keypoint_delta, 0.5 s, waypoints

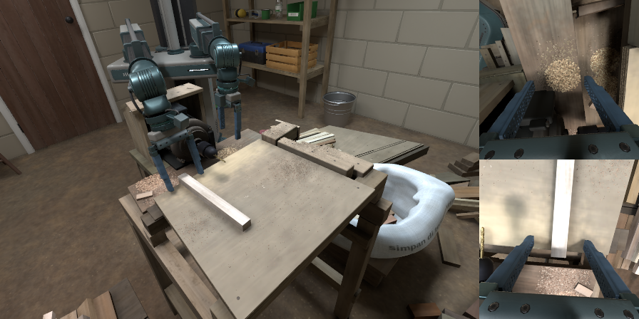R -170 396 510, 19 96 -20, -73 0 -68, 80. L -65 405 765, -6 100 0, 59 4 -80, 80. Camera 1164, -5 57 82, 100 8 0

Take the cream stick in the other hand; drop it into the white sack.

R505499495470500473530500527 L500500500
